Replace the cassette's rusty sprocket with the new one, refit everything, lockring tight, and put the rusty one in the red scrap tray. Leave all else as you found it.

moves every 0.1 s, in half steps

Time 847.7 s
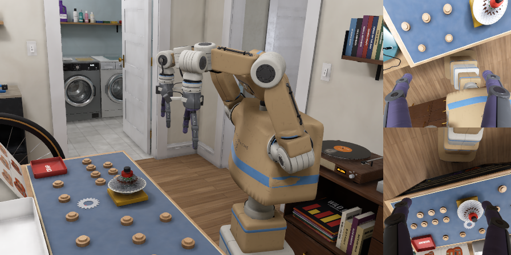C518 R479602596500600500522500402126t500426646i500574647e526544628 L504593520500600500478500598126t500575646i500426647e561537517

R504498502 L504498502
R504494502 L504494502e503494499
R504482502e500486500 L504482502e512480497
R504466502e502470501 L504464502e514464498
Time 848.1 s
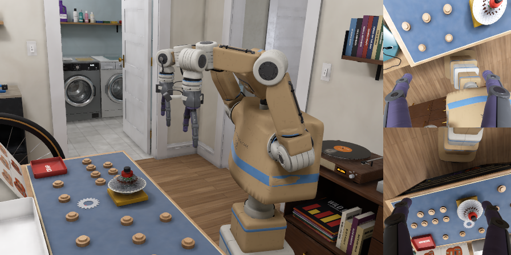C518 R479600596500600500522500402126t500426646i500574647e526543628 L504591520500600500478500598126t500575646i500426647e562535517

R504450502e504458495 L504450502e506456505
R504440502e510456489 L502440501e493458510
R502440501e508456488 L502440501e489458510
R501448503e503456495 L502448501500500500500e491458505
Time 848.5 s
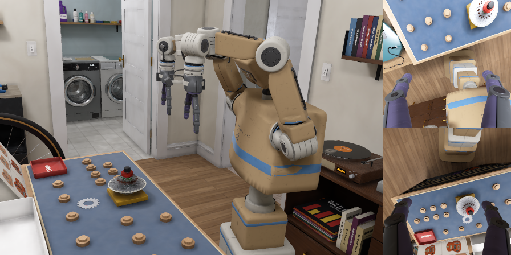C518 R480588596500600500522500402126t500426646i500574647e529533627 L504580520499600500478499598126t500575646i500426647e563526519

R501454503e498456499 L502452501e492458503
R502454501e497456501 L502452501e492458503
R502452501e498456499 L501450503e491458505
R504456502e497456503 L502456501e489460504
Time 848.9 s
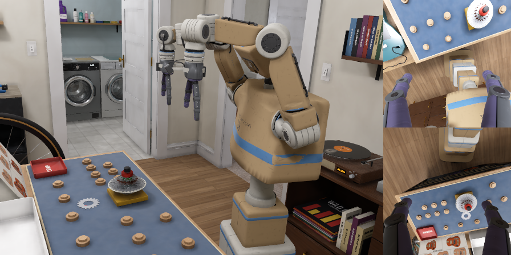C518 R479578596500600500522500402126t500426646i500574647e529523627 L504570520499600500478499598126t500575646i500426647e562516519

R504468502e490462508 L502468501e486466498
Re490478507 Le488482497
hold
hold
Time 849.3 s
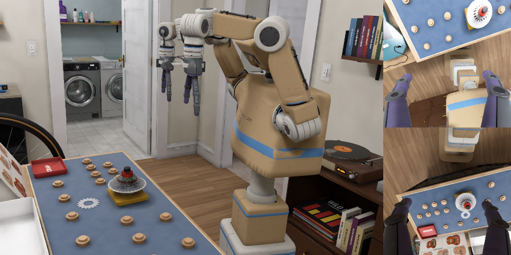C518 R479576596500600500522500402126t500426646i500574647e528518629 L504568520500600500478500598126t500575646i500426647e561511518

hold
hold
hold
R502500501
R503506499497500497500
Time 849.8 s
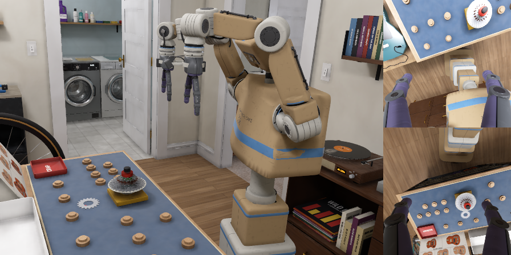C518 R479576595500600500522500402126t500426646i500574647e528518629 L504567520500600500478500598126t500575646i500426647e561512518

R505516498495498491500
R510526498493498486500
R512536497491498481500
R514542493488498474500
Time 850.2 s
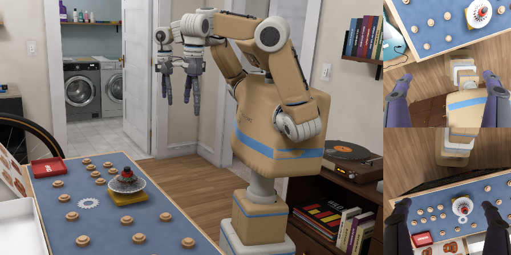C518 R481581594509599496523494403126t500426646i500574647e522520632 L504567520500600500478500598126t500575646i500426647e561511518

R518550491485498471500
R522552490482500467500
R526554492479500464500
R528552493476502462500
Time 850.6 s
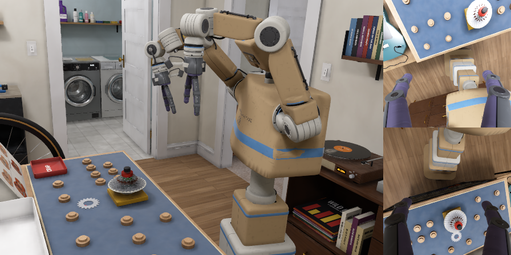C518 R485592592532594484520477405126t500426646i500574647e509528639 L504567520500600500478500598126t500575646i500426647e561511518

R529550496473504459500
R525544498471508458500
R522540504470512460500
R517536510468518459500
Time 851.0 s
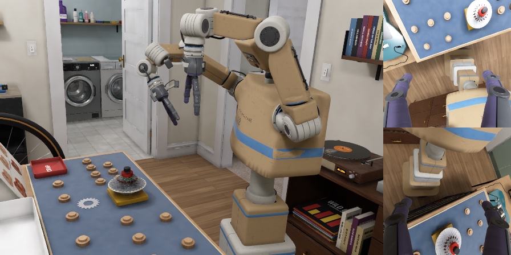C518 R490602590556575465505455411126t500426646i500574647e495545654 L504567520500600500478500598126t500575646i500426647e561511518

R509532519468522459500
R499532530471528462500
R489532543474534466500
R482534558476540467500
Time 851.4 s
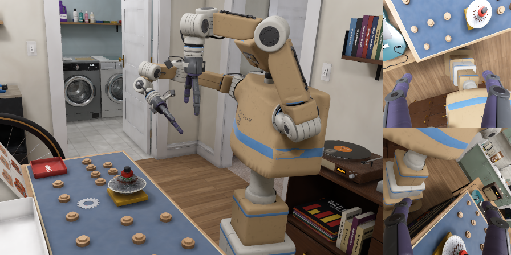C518 R490608596563549440475440424126t500426646i500574647e491568675 L504567520500600500478500598126t500575646i500426647e561511518

R477538573481544469500e539606606
R472542589488548473500e555594600
R474546605496552476500e573576604
R478548618505552480500e589550598
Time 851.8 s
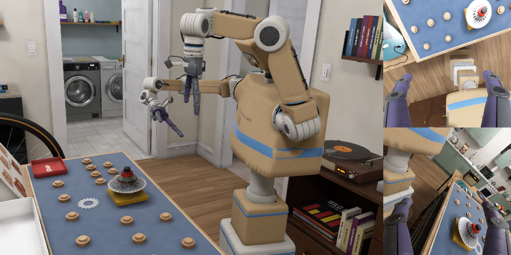C518 R483617614546531417440442445126t500426646i500574647e503588698 L504567520500600500478500598126t500575646i500426647e561511518

R483550631514554484500e598530594
R490550641524552487500e601506582
R500548648531550490500e600478575
R508540654539546492500e598452561
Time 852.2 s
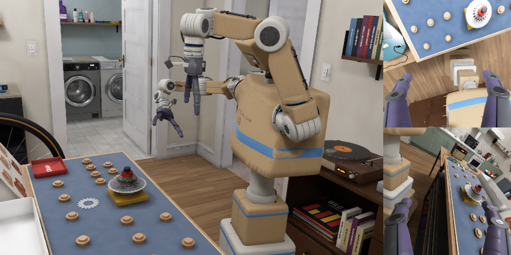C518 R480628643516541410417455465126t500426646i500574647e525589717 L504567520500600500478500598126t500575646i500426647e561512518

R516528651545540494500e585434546
R521516644549534494500e572422531
R524504634553528496500e557412515
R521490618554520497500e539404502
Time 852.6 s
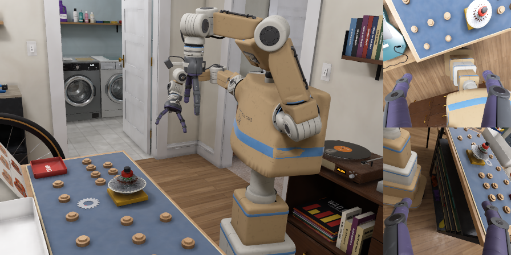C518 R482633674496569427408469475126t500426646i500574647e541573724 L504567520500600500478500598126t500575646i500426647e561511517

R518478599554512497500e520404490
R512470578552506498500e506404478
R506464564551502499500e493406468
R501464547547496498500e483414461
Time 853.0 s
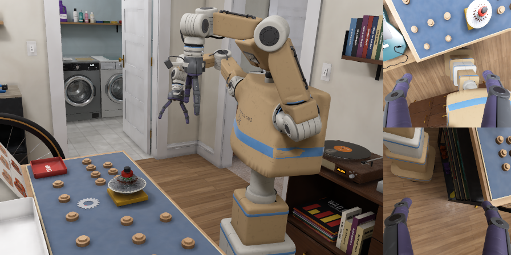C518 R484629693494590457406480472126t500426646i500574647e544553721 L504567520500600500478500598126t500575646i500426647e560511518

R496466531543494498500e473422454
R492470518538492498500
R490476507532490497500
R489480499528488497500
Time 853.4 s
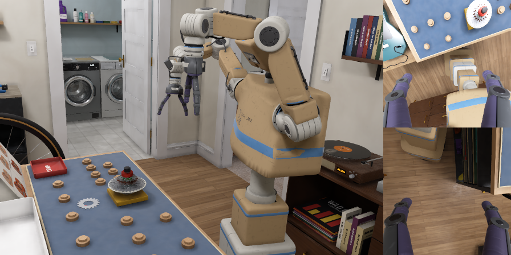C518 R482623699498599484408492462126t500426646i500574647e538539712 L504567520500600500478500598126t500575646i500426647e560512518

R489484495523488498500
R492488494518490499500
R494490493513494500500
R497492492509496500500
